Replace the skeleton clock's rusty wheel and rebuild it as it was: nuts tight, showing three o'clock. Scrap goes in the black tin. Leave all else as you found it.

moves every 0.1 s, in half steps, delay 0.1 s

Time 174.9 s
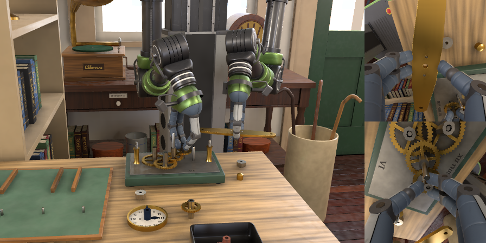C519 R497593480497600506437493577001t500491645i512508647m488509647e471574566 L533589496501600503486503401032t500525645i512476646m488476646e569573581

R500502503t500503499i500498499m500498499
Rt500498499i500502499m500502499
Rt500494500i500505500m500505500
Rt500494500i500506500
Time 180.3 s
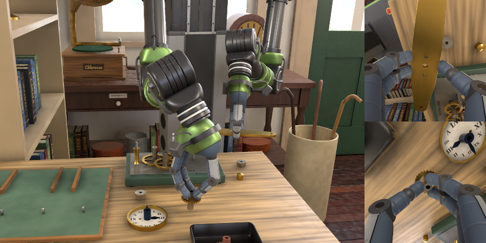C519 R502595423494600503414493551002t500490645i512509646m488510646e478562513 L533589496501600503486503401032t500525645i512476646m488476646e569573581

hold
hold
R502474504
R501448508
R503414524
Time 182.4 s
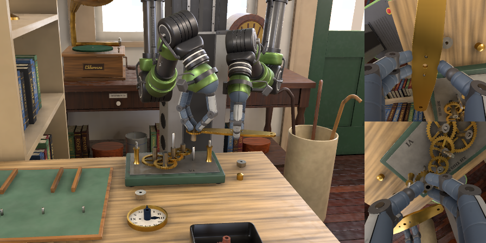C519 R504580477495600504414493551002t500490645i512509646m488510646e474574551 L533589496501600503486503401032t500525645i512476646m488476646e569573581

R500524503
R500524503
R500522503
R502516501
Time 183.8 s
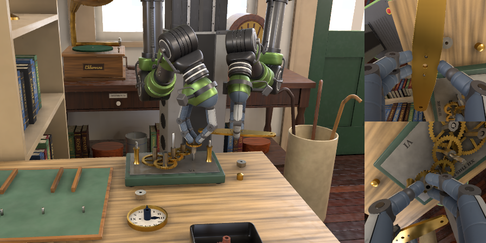C519 R504588477495600504414493551002t500491645i512509646m488510646e473574557 L533589496501600503486503401032t500525645i512476646m488476646e569573581

R500522503
hold
R500506503
R500504503
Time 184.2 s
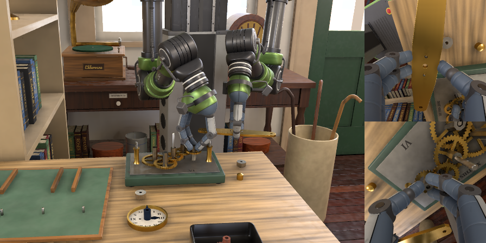C519 R504592477495600504414493551002t500491645i512509646m488510646e472574559 L533589496501600503486503401032t500525645i512476646m488476646e569573581

R500504503
Rt500502499i500498499m500498499
Rt500497500i500502500m500502500
Rt500494500i500505500m500504500
Rt500494501i500505500m500504500
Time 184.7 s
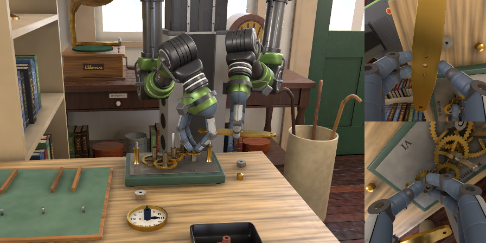C519 R504593477495600504414494551004t500489645i512510647m488511646e472574559 L533589496501600503486503401032t500525645i512476646m488476646e569573581

Rt500494501i500505500m500504500
Ri500502500m500502500
Rt500496501
hold
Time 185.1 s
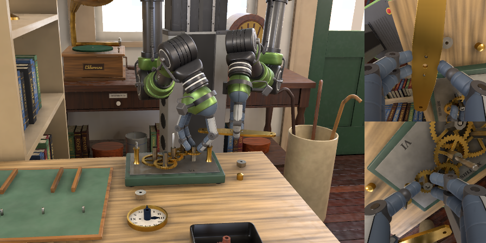C519 R504593477495600504414494551014t500484645i512515646m488515646e472574559 L533589496501600503486503401032t500525645i512476646m488476646e569573581

Rt500500501
Rt500501500
Rt500502500
hold
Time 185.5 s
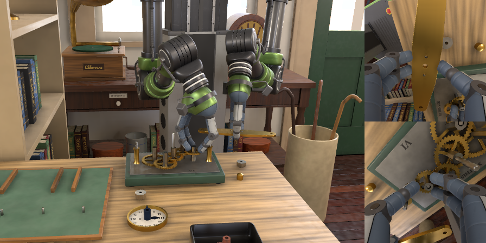C519 R504593477495600504414493551015t500483646i512515646m488515646e472574559 L533589496501600503486503401032t500525645i512476646m488476646e569573581

R499488502
R499466502
R498436499
R497410498
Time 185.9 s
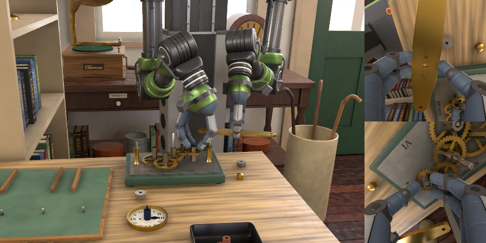C519 R504590477495600504414494551013t500484646i512515646m488515646e472574559 L533589496501600503486503401032t500525645i512476646m488476646e569573581

R482408480498502499500t500491500i500508500m500508500 L499486502
R456430451498504499500t500483500i500516500m500517500 L497462500
R430458426500506497500t500476500i500523500m500523500 L485432494499498502500
R413482408500508497500t500474499i500527500m500526500 L463412483500494500500
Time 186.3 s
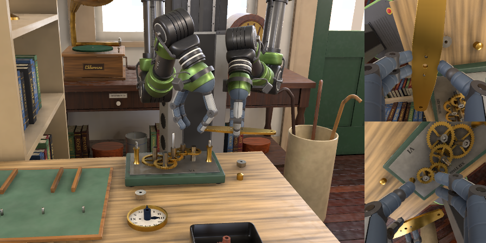C519 R501577473495600503415494552035t500473646i512525647m488525647e474574549 L533586496501600503486503401032t500525645i512476646m488476646e568572580

R406494401497508498500t500475499i500526500m500526500 L433414469500488500500
R404498397497510498500 L405434457500484500500
R405500395497508498500t500491500 L387460448500480500500
R405500395497510498500 L378480444500478500500
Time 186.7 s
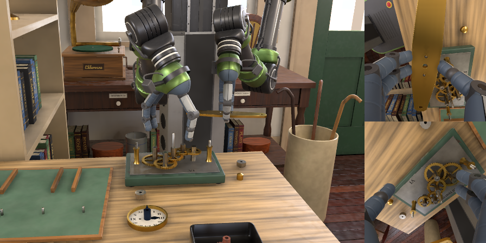C519 R486575457497600503417496556090t500446645i512553647m488553647e473571536 L522574490501600503492503400032t500525645i512476646m488475646e561569569

R407500399497508498500 L374492442500478500500
R407500399494510498500 L374496442499478502500
R416512408496508499500 L384504446497480500500
R430530423496508499500 L399514455497482500500
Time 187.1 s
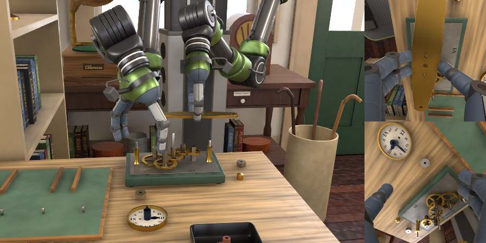C519 R472576440499600501420499560094t500444646i512554647m488555647e468567523 L502573481501600504504504400032t500525645i512476646m488475646e548561558

R450546447 L429522469
R471556469 L460526484499492502500
R487548488 L485526494
R497532498 L497524500
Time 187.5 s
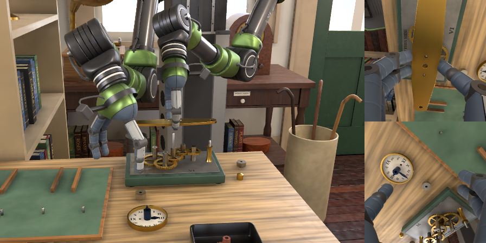C519 R463583430500600501422500562094t500444646i512555647m488555647e465564518 L491576475501600503511503401032t500525645i512476646m488475646e540555552

L500524503
L500524503
L500524503
L500522503
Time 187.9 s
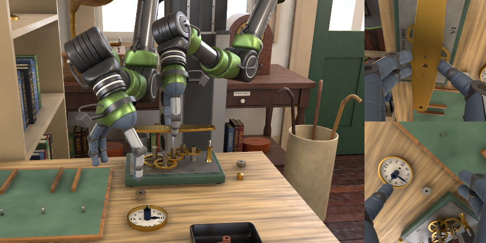C519 R463585430500600500422500562094t500444646i512555647m488555647e465565519 L490580475500600503511503401032t500525645i512476646m488475646e540556553

L503518502
hold
hold
hold
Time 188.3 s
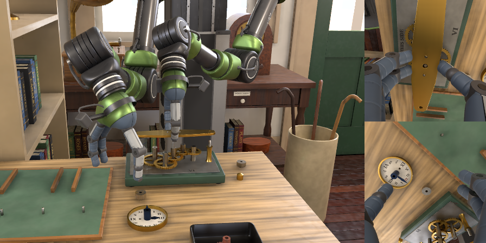C519 R463585430500600500422500562094t500444646i512555647m488555647e465565519 L491583475500600503511503401032t500525645i512476646m488475646e541556554

hold
L500514503
L500526503
L500538503
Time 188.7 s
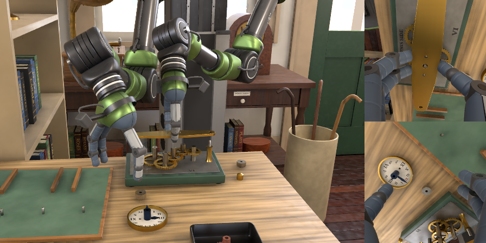C519 R463585430500600500422500562094t500444646i512555647m488555647e465565519 L490584475500600503511503401032t500525645i512476646m488475646e541556554

L500540503
L500532503
L502520504
L500510503
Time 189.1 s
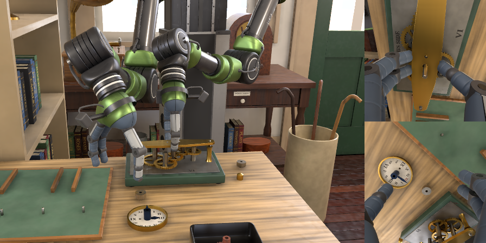C519 R463585430500600500422500562094t500444646i512555647m488555647e465565519 L490590475500600503511503401032t500525645i512476646m488475646e542557555

hold
hold
L500502503t500486496i500512496m500512497
Lt500495499i500504499m500504499
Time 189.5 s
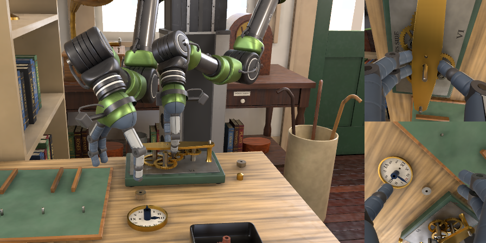C519 R463585430500600500422500562094t500444646i512555647m488555647e465565519 L490591475500600503511503401032t500525645i512476646m488475646e542558555

Lt500501500i500499500m500499500
Lt500502500i500498500m500498500
Lt500503500i500497500m500497500
Lt500503500i500496500m500496500
